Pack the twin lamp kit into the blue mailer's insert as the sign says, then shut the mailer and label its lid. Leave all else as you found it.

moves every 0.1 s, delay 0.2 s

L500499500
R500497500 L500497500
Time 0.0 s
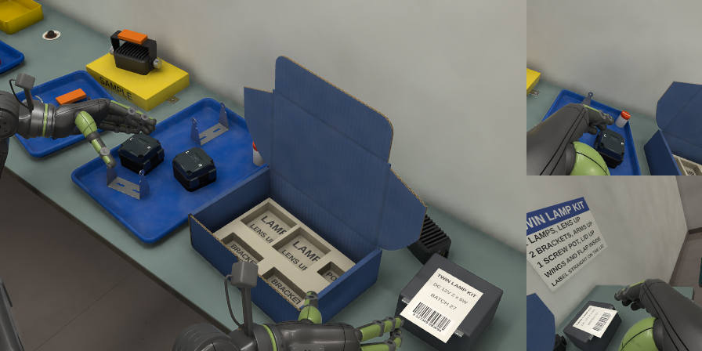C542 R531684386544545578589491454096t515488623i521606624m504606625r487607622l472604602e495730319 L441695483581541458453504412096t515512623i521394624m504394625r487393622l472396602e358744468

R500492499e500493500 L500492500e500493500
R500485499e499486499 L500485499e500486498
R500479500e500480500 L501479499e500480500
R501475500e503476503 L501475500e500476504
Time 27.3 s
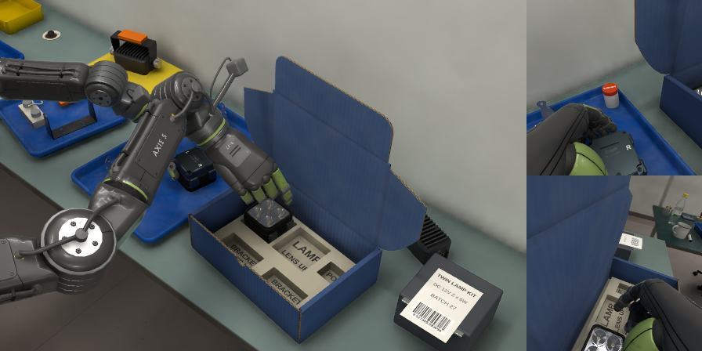C542 R504696458530591529568501427046t514505625i515589625m506544574r490540566l479539560e441664393 L468717492529586459418500442075t515498624i521408625m504408625r487407621l472406608e357677505

hold
Lt500488500i500512500m500512500r500513500l500511502
hold
Lt500489500i500511500m500512500r500512500l500506501
Lt500498500i500497500m500498500r501500500
Lt499491500i500499500m500498500r501500500
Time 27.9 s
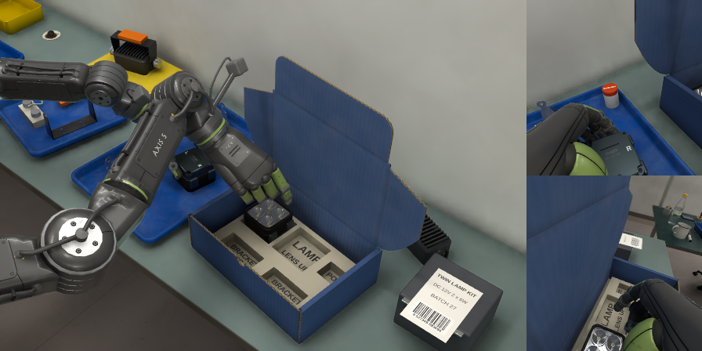C542 R504696458530591529568500427046t514505625i515589625m506544574r490540566l479539560e441664393 L468717492529586459418500442059t516492625i521419626m504417626r487417621l472417610e357677505

Lt499483499i500503500m500500499r500501500
Li500506500m500504499r500502500
Lt499483498i500510499m500508499l500504500
Lm501509499
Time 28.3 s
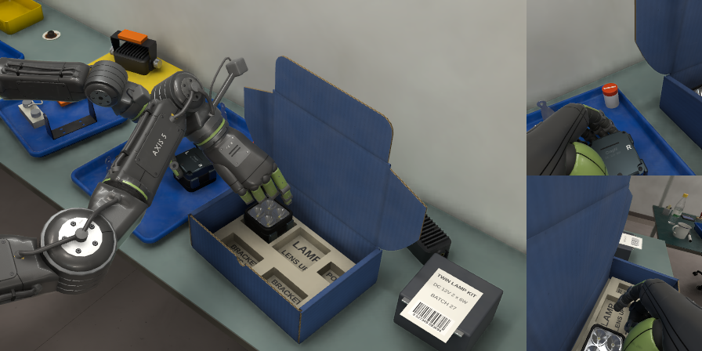C542 R504696458530591529568500427046t514505625i515589625m506544574r490540566l479539560e441664393 L468717492529586458418500442057t516489625i521418625m504415625r487415622l472418610e357676505

hold
Lt499483498r500503500l500502499
R497497500501500500500t501489500i500511500 L499497499m500507499
R495495502502500502500 L499492499
R490492505505500505500 L499484499
R484487508509501509500e501492501 L499475499
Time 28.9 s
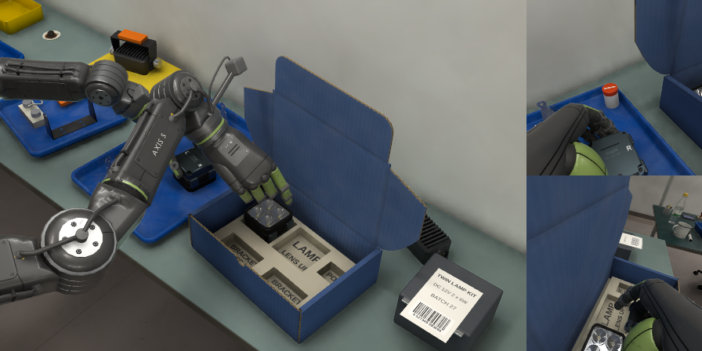C542 R503695459529591530568502427060t515496625i515598625m506544574r490540566l479539560e441664393 L468716492529586459418500442057t516489625i521418625m504416625r487416622l472421609e357676505

R481483510511502511500 L499469499499500499500
R480482511512501512500 L498468499498500498500
R478483513512501513500 L495471498495499496500
R479482512512501513500 L493474498490499493500
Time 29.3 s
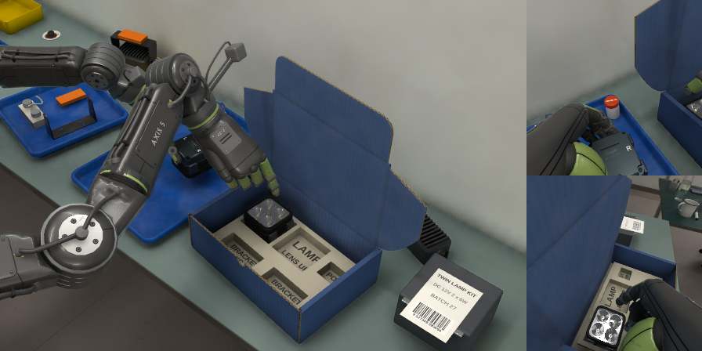C542 R495689464515589544565524428063t515494625i515600625m506544574r490540566l479539560e442661393 L468704491530585457418500442057t516489625i521418625m504416625r487416622l472421609e357672507

R478482512512501512500 L491476497487499491500
R478483512512501512500e501493501 L491476497486498490500e483505510
R478484513512501513500e503489498 L491476496485498490500e483507508
R479484511512501513500e504488496 L490478496485498490500e484511505
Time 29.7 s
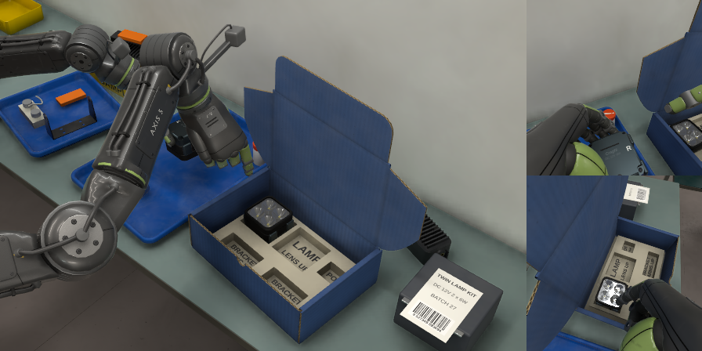C542 R485682471500580559557549434063t515494625i515600625m506544574r490540566l479539560e442659393 L465693490542572444420500440057t516489625i521418625m504416625r487416622l472421609e350673511

R480484509512501513500e504492494 L491478496485498489500e485512504
R480487506512501513500e504498493 L491477496485498489500
R481490502513501513500 L491478496485498490500
R482491498513501513500 L491477495485499489500
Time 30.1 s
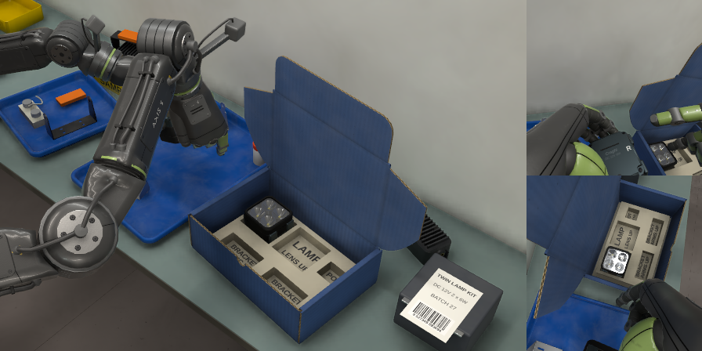C542 R475675476486567573544570444063t515494625i515600625m506544574r490540566l479539560e444656390 L461683489553550432422499438057t515489625i521418625m504416625r487416622l472421609e343678513

R483494495512501513500 L491481496485499489500
R483494495512501513500 L490484497485498490500
R483494495512501512500 L489490500485498490500
R483493495512501512500 L488495502485498489500
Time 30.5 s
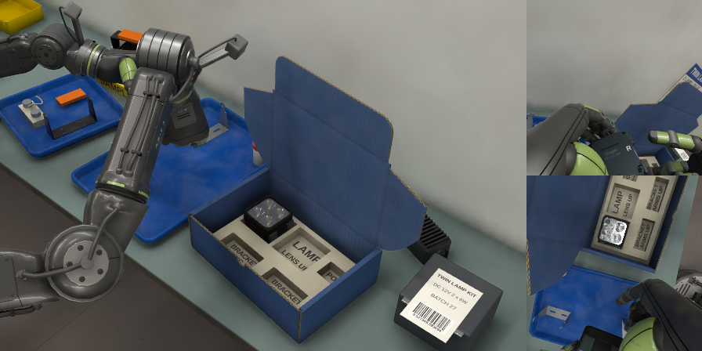C542 R467672475476548585527587458063t515494625i515600625m506544574r490540566l479539560e445664385 L458673487561524425423496436057t515489625i521418625m504416625r487416622l472421609e337684513

R483494495512501513500 L487498503485498489500
R483494495513501513500 L487499503485498490500
R482494496512501512500 L487499502485499490500
R483495496511501512500 L487499502485499489500
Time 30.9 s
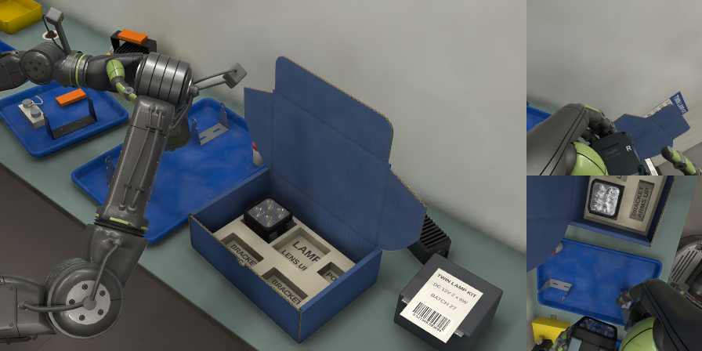C542 R460668474471526592508597475063t515494625i515600625m506544574r490540566l479539560e444674379 L453671489566496425425493435057t515489625i521418625m504416625r487416622l472421609e330692510

R486496496510500510500 L488499502485498489500
R491496497507500507500 L488498501485498489500
R495497498504500504500 L488498501485499489500
L489499501486499490500
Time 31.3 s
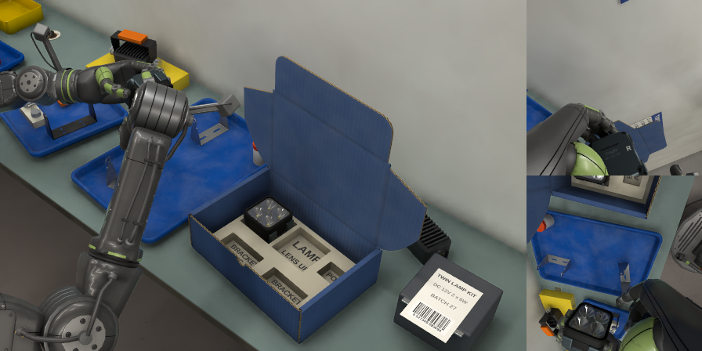C542 R454666473470508595493599489063t515494625i515600625m506544574r490540566l479539560e442682376 L447670491565469431425491434057t515489625i521418625m504416625r487416622l472421609e326704502

L491499501488499492500
L493498500492499494500
L495498500495500496500
hold
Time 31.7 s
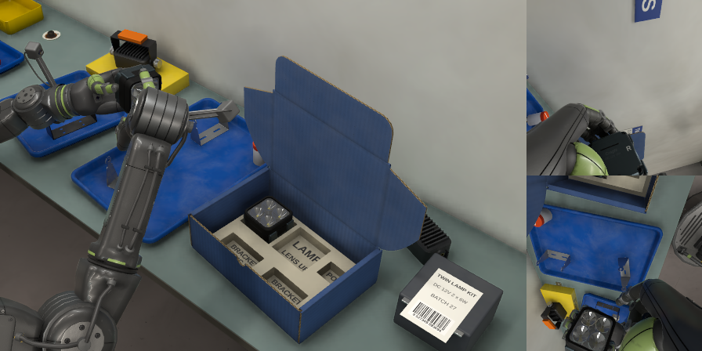C542 R454666473469506595492599491063t515494625i515600625m506544574r490540566l479539560e441682376 L443669493562450439426488434057t515489625i521418625m504416625r487416622l472421609e327715486

hold
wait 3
R498499500
hold
hold
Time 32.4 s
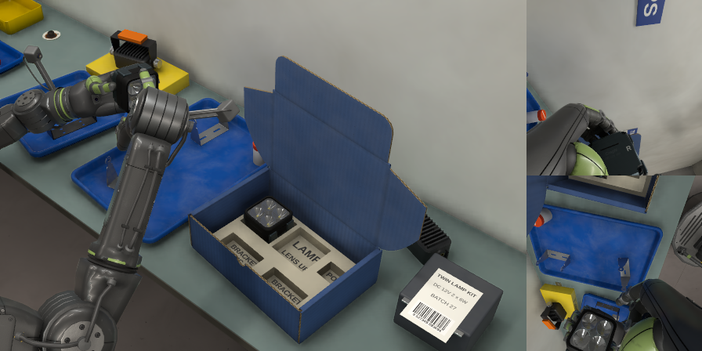C542 R454666473469507595492599491063t515494625i515600625m506544574r490540566l479539560e441682376 L443669493561448440425488435057t515489625i521418625m504416625r487416622l472421609e328716484

hold
R499500503499500499500t500504500i500494500
R498502507
R496503513499500499500t500504500i500495500
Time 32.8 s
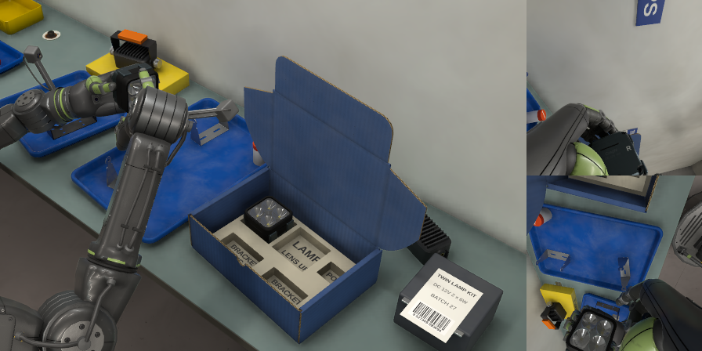C542 R453666474469507595493599490061t515495625i515598625m506544574r490540566l479539560e441682376 L443669493561448440425488435057t515489625i521418625m504416625r487416622l472421609e328716485

R495504516498501499500t500504500
R495502516t500504501i500495501r500500499
R495501513499500500500t500502500i500499500r500499500
R494501511t500503500i500495500r500500499
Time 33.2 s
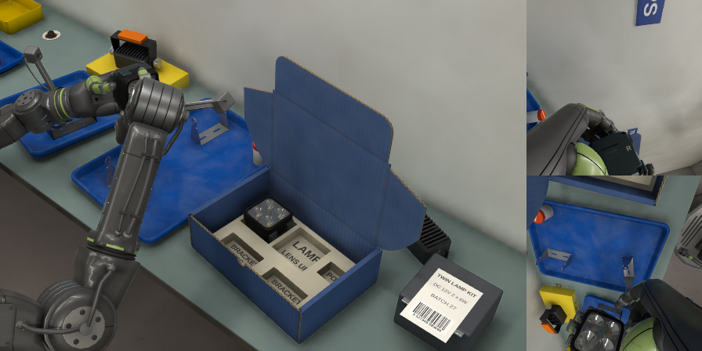C542 R452668480470510595494599488053t516501625i515592626m506544574r490540566l479539560e440681381 L443669493561448440425488435057t515489625i521418625m504416625r487416622l472421609e328716485

R495500510t500508500i500492500m500500497r500500497l501501498
R496499508t500499500i500503500m500500501r500500501l500501500
R497499505m500500501r500500501l500500501
R498499502
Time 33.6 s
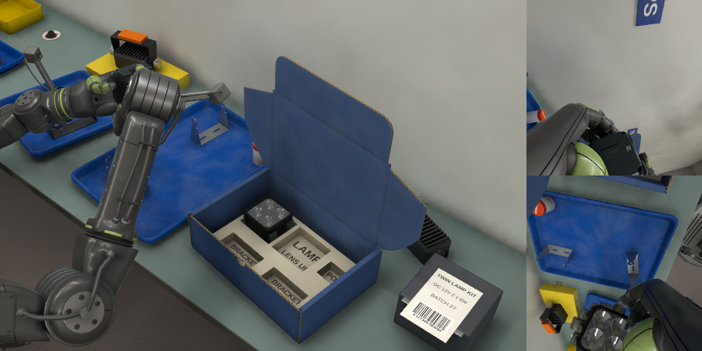C542 R450669485470510595494599487045t516506625i515587626m506544573r490540564l479539558e439680385 L443669493561448440425488435057t515489625i521418625m504416625r487416622l472421609e328716485

hold
Rt499499499
hold
Rt500503500i500495500
Rt500512500i500489500
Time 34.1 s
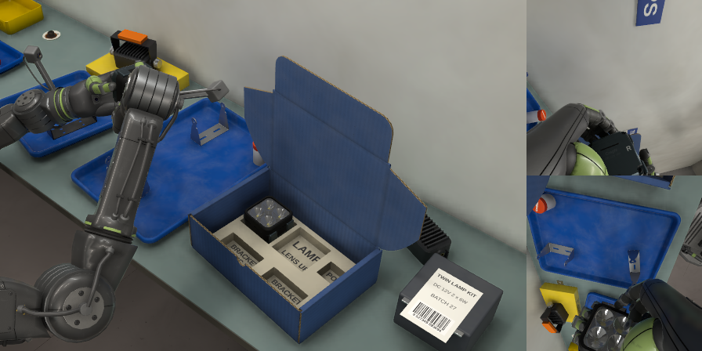C542 R450669486470510595494599487053t515501624i515593626m506544574r490540566l479539560e439680385 L443669493561448440425488435057t515489625i521418625m504416625r487416622l472421609e328716485

Rt500512500i500489500
Rt500510500i500490500
Rt500503500i500496500l500500499
Rt501514499i501485499m500500497r500500498l500500498
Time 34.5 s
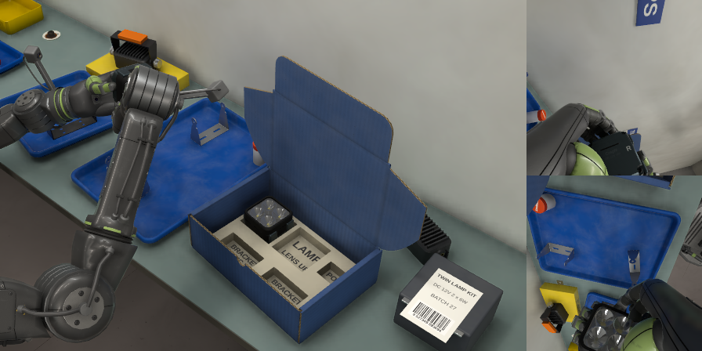C542 R450669486470510595494599487041t515509625i515585626m506544573r490540565l478539559e439680385 L443669493561448440425488435057t515489625i521418625m504416625r487416622l472421609e328716485

Rt501525497i502474496r500500497l501500497
Rt502528496i503472495m500500497r500500497
Rt502530495i503470494m500500497r500500497l501501497
Rm500500497r500500497
Rm500500497r500500497l500500498
Rm500500497r500500497l500500498
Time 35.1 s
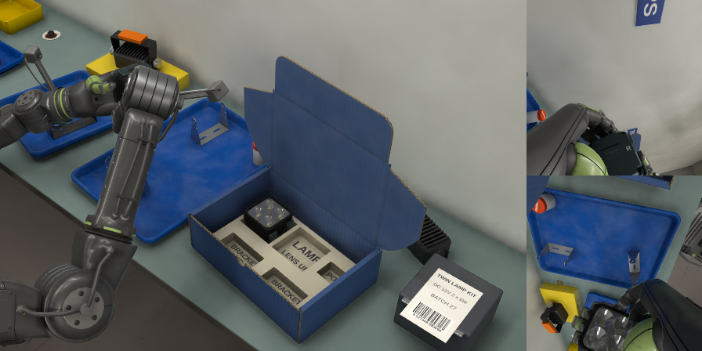C542 R450669486470510595494599487040t515509625i516583625m506544569r490540561l479540555e439680385 L443669493561448440425488435057t515489625i521418625m504416625r487416622l472421609e328716485

hold
Rm500500497r500501497l500501498 Lt499486499i500506500m500505500
Lt500495500i500502500m500502500r500501500
Rm500500497l500501498 Lt500501500i500499500m500499500r500499500l500499500
Rm500501498r499501499 Lt500503500i500497500m500497500r500497500l500497500
Lt500505500i500495500m500495500r500495500l500495500
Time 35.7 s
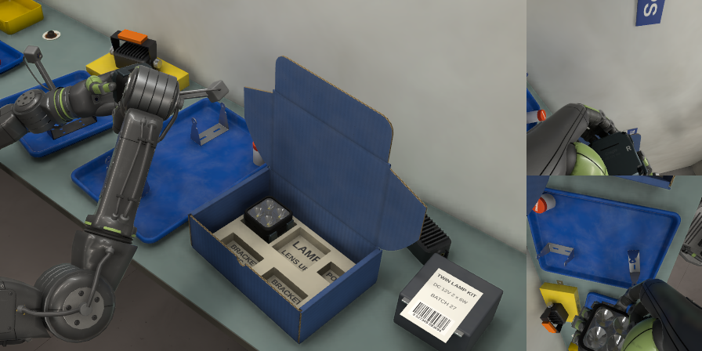C542 R450669486470510595493599487040t515509625i516584625m506544565r490541557l479541552e439680385 L443669493561448440425488435059t515490625i521418625m504415626r487416622l472421609e328716484

Lt500517500i500483500m500484500r500487500l500482497
Rr500502499l500501499 Lr500484500l500482496
Lt500511499i500490500
Li500495499l500495497
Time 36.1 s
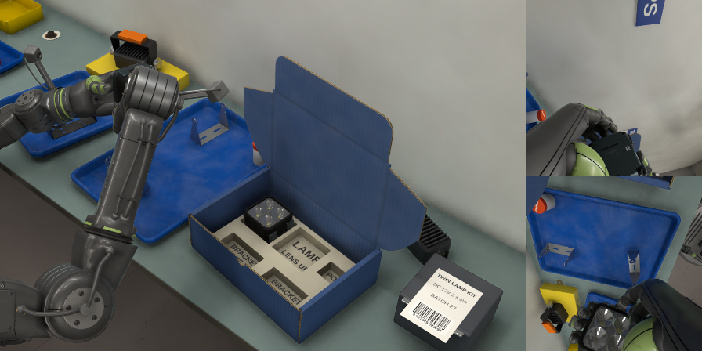C542 R450669486470510595494599487040t515510625i516584625m506545563r490542556l478541551e439680385 L443669493561448440425488435089t515506625i521402626m504401626r487402622l472403606e328716485

Li500498500
Lm500499500l500498499
R500499498 L497501501l500501501
R500498495 L494503504l500501501
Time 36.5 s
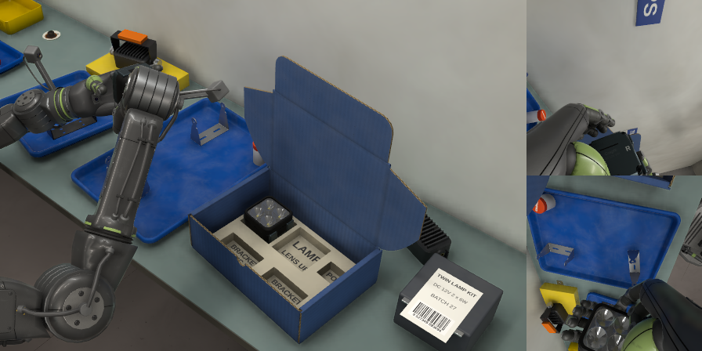C542 R450669486470510595494599487040t515510625i516584625m506545563r490543556l478542550e439680385 L443669493561448440425488435096t515509624i521397625m504398626r487397622l472399604e328716485

R501498492 L491506507l500501500
R504498489499500499500 L488509510501500500500l500499499
R509499487497500497500 L488509510503501500500
R514500486495499494500 L491508508506502501500
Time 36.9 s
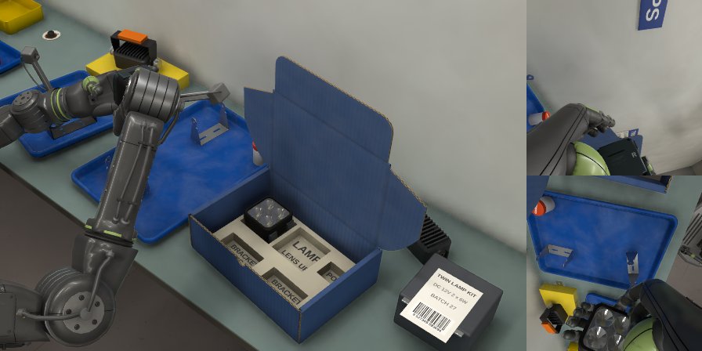C542 R451669483470511595494599486040t515510625i516584625m506545563r490543556l478542550e440680383 L439672496561448440425488435096t515509624i521398625m504398626r487397622l473401605e325718483

R520502485492499491500e510482493 L495506504511504501500
R525503484489499488500 L498504500515506501500
R526504484488499487500 L500503499516507502500
R526504485487498487500 L501502498516506502500
